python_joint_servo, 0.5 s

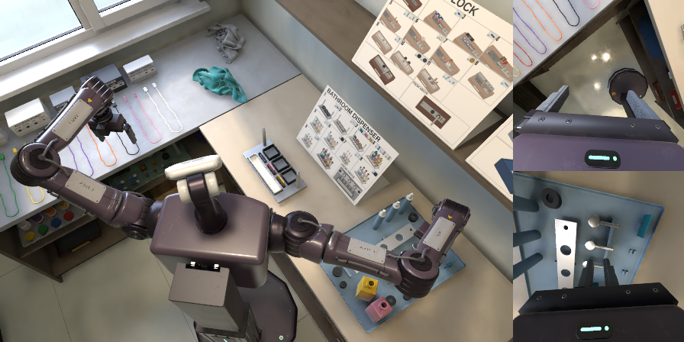R joints 77 109 -98 81 -70 8 99, 211 -675 879, 1 1 -100, -60 -80 -1, 18. L joints -2 136 1 104 -74 44 112, 398 441 1153, 0 0 -100, 0 -100 0, 110. Torso joints 741. Base. Camera -301 -217 2190, 50 12 -86, 13 -99 -6
right.servo_j([1.338, 1.910, -1.716, 1.410, -1.219, 0.146, 1.731])
right.gripper.move(0.018)
left.servo_j([-0.031, 2.380, 0.015, 1.817, -1.293, 0.773, 1.950])
left.gripper.move(0.110)
torso.move(0.741)
base.move(0.000, 0.000, 0.000)

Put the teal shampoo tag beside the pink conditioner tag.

right.servo_j([1.221, 1.600, -1.802, 0.682, -1.183, 0.456, 1.639])
left.servo_j([-0.029, 2.382, 0.014, 1.814, -1.295, 0.775, 1.947])
torso.move(0.739)
